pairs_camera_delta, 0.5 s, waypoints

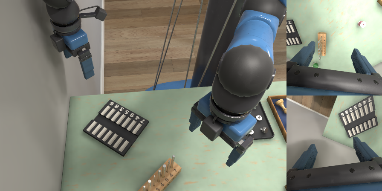R -181 -91 735, 1 59 80, 64 61 -46, 94. L 149 97 558, 1 59 80, 64 61 -46, 94. Camera 742, -1 -59 -80

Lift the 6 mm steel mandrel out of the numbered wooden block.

R: position x=+0 y=+0 z=+0 | L: position x=-20 y=+10 z=+7 rotation rx=-4.7 ry=-4.3 rz=+2.0 grip=-40
